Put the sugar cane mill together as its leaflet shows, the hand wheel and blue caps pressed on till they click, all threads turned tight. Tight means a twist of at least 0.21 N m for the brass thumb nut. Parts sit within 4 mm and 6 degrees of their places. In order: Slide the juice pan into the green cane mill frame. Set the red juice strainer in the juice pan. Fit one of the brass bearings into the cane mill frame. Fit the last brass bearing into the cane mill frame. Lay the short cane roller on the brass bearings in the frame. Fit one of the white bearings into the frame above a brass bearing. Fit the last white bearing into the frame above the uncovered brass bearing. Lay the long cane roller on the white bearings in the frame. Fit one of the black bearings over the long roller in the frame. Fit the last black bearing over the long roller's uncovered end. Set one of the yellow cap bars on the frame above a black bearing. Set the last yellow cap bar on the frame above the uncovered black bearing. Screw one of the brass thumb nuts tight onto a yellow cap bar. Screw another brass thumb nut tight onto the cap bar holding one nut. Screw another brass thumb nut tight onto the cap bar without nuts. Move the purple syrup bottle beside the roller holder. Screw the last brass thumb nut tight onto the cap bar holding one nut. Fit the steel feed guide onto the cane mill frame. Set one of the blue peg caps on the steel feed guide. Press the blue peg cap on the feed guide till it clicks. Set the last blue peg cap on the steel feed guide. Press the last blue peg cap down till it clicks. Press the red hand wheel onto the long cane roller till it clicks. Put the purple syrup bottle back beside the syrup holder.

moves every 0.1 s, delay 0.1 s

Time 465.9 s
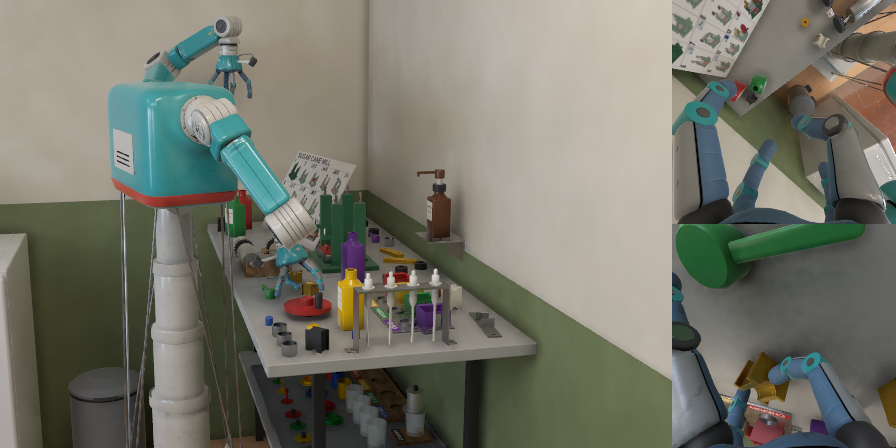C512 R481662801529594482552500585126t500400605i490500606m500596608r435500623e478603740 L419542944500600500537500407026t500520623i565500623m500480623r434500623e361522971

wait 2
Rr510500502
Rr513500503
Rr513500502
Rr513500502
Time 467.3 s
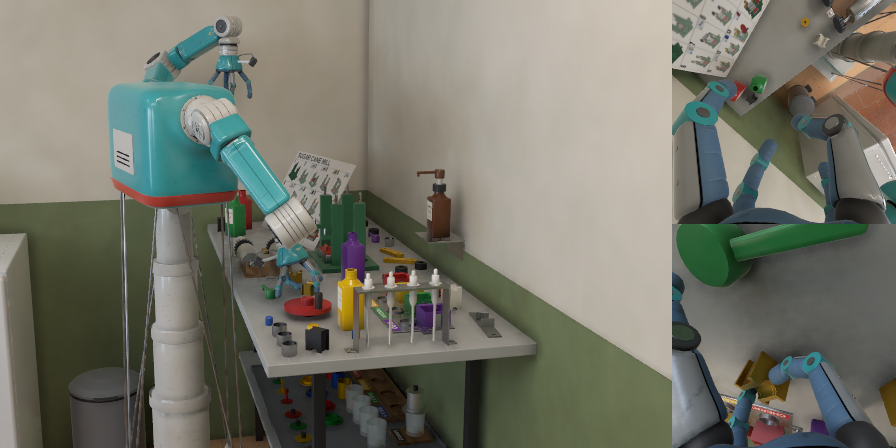C512 R481662801529594482552500585126t500402606i491500606m500596608r454500626e478603740 L419542944500600500537500407026t500520623i565500623m500480623r434500623e361522971

R499494500i497500498
R499489500
R500482500
R500478500
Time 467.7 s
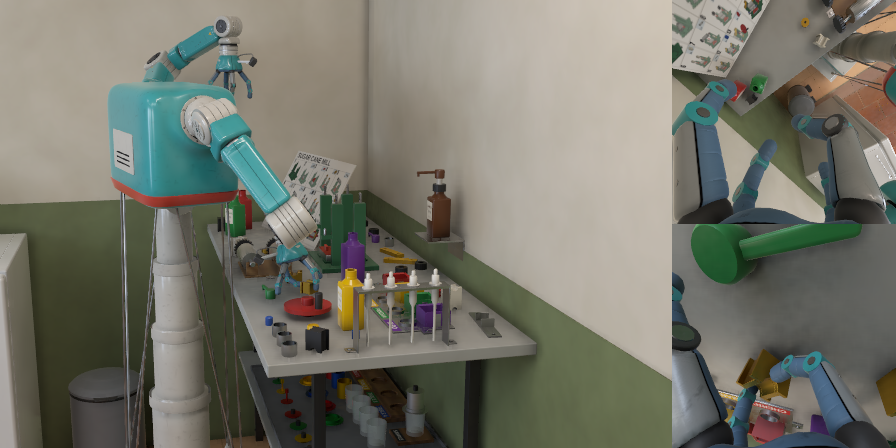C512 R481658801528594482552500585126t500402606i492500608m500596608r455500626e478602739 L419542944500600500537500407026t500520623i565500623m500480623r434500623e361522971

R499479500
R499484500
R500491500
hold
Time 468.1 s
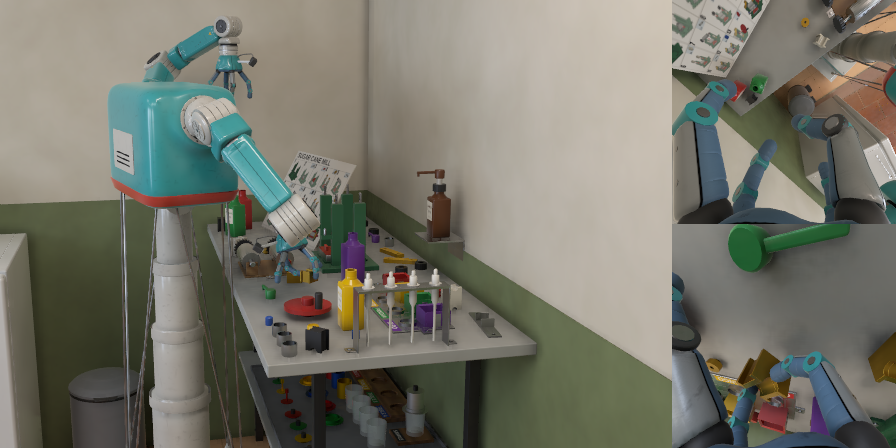C512 R481652801529594482552500585126t500402606i492500608m500596608r455500626e480601739 L419542944500600500537500407026t500520623i565500623m500480623r434500623e361522971

hold
hold
R502491506500494501500
R506481513499488504500
R513468522499479506500e535474518
